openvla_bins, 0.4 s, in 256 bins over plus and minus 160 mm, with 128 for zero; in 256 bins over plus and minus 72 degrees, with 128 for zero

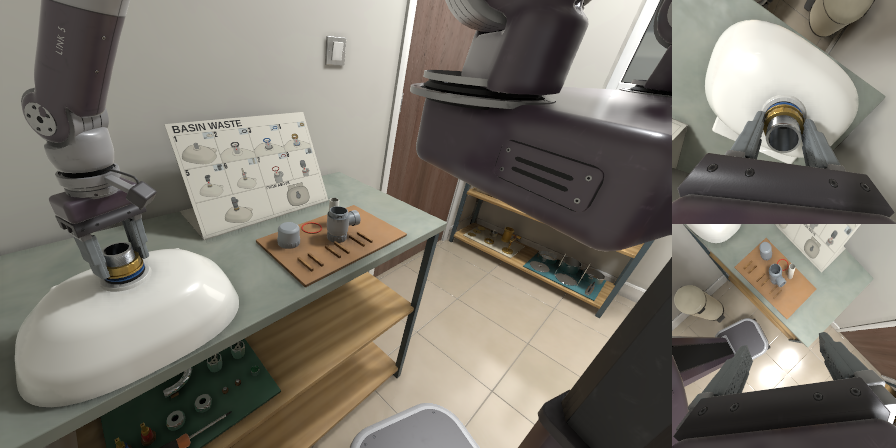R 339 -292 623, -48 70 53, -8 -63 77, 94. L -346 56 491, -6 86 50, -49 41 -77, 52. Camera 458, 6 -86 -50

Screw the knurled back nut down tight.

128 128 128 128 128 128 255 128 128 128 122 201 170 120
